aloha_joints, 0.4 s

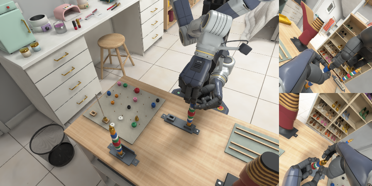R joints -48 58 12 62 -34 -89 35, 561 127 192, 0 0 -100, 100 -7 0, 22, tips 15 29 124, 23 66 125, 6 66 125, -10 41 66, -21 39 60. L joints 94 -44 -63 103 49 -32 -9, 558 129 155, 78 -60 -18, -61 -79 0, 5, tips 15 -33 124, 15 -62 125, 7 -45 63, -10 -43 56, -22 -41 51. Torso joints 556. Base. Camera 992 237 652, -55 -45 -71, -55 83 -9
[1.642, -0.772, -1.104, 1.793, 0.862, -0.558, -0.162, 0.06, 0.015, -0.033, 0.124, 0.015, -0.062, 0.125, 0.007, -0.045, 0.063, -0.010, -0.043, 0.056, -0.022, -0.041, 0.051, -0.841, 1.004, 0.206, 1.086, -0.601, -1.555, 0.605, 0.23, 0.015, 0.029, 0.124, 0.023, 0.066, 0.125, 0.006, 0.066, 0.125, -0.010, 0.041, 0.066, -0.021, 0.039, 0.060, 0.556, 0.000, 0.000, 0.000]

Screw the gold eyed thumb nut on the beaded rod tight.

[1.643, -0.773, -1.104, 1.792, 0.860, -0.558, -0.161, 0.00, 0.015, -0.046, 0.120, 0.017, -0.048, 0.120, 0.007, -0.045, 0.063, -0.011, -0.042, 0.056, -0.021, -0.040, 0.051, -0.702, 0.956, 0.249, 1.191, -0.093, -1.490, -0.204, 0.23, 0.015, 0.029, 0.124, 0.023, 0.066, 0.125, 0.006, 0.065, 0.125, -0.010, 0.041, 0.066, -0.021, 0.039, 0.059, 0.556, 0.000, 0.000, 0.000]
